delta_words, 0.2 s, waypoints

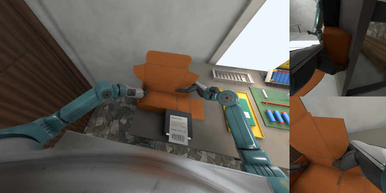R 187 451 313, -87 49 4, 10 10 99, 0, tips 16 39 124, 26 50 124, 4 50 124. L -17 479 318, 29 71 64, -95 13 29, 6, tips 17 -38 123, 21 -59 124, 5 -60 124. Base. Camera 1304, 0 86 51, 100 0 0

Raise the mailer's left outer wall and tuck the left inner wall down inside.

R left 1 down 2 tipaway 0t500529485i494490495m501484490 L left 2 down 5 tipaway 3 cw 2 close 6t501480492i500511497m500504498 B500500500
